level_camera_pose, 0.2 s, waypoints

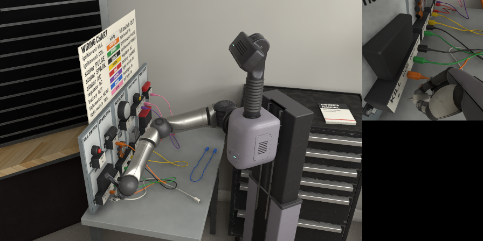R -292 1062 1222, -67 74 6, 39 29 87, 0, tips 3 37 101, 15 52 107, 5 38 52, -8 37 47. Base. Camera 1122, 0 49 87, 100 1 0
R427766556433574506539529587000t500500500i500500500m500500500r500500500 B500500500

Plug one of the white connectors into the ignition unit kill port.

R429764555t509512496i500484495r500499500
